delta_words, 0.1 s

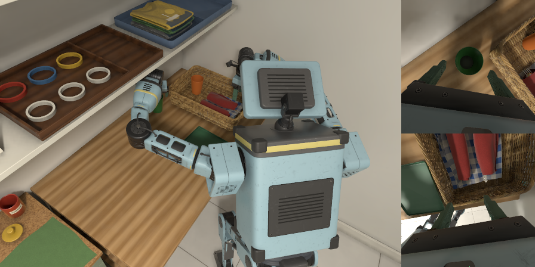R 250 867 1068, 1 100 -1, 52 0 85, 70. L -168 937 1105, -7 90 43, 99 0 15, 97. Base. Camera 1867, 5 74 67, 100 -7 0

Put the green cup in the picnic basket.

R right 0 L down 18 away 8 B500500500
